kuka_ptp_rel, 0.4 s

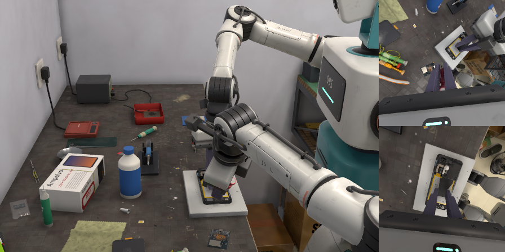R joints 108 15 -113 104 -77 68 156, 396 -29 40, 0 0 -100, -96 -28 0, 23. L joints 80 66 -74 122 106 -69 -148, 395 144 127, 7 -54 -84, -39 -79 47, 11. Torso joints 275. Base. Camera 432 973 646, 3 -91 -41, -100 -4 1

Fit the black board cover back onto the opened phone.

R: PTP_REL {A1 -0.43, A2 -0.15, A3 -0.21, A4 -0.04, A5 -0.46, A6 -0.32, A7 -0.29}
R: GRIP(19.5)
L: GRIP(0.0)
